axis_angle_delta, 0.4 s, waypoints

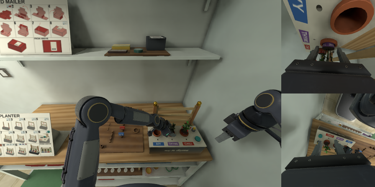R 274 -359 332, 15 7 -99, -43 90 0, 41. L 430 -215 138, 17 -67 -72, 97 26 0, 62. Base. Camera 59 -2 721, 81 -1 -59, -1 -100 0

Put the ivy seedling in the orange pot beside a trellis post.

right position: 0.0 0.0 0.0
left position: -0.3 1.1 1.2; rotation: 0.17 -0.98 0.02 0.4; gripper: 6.3
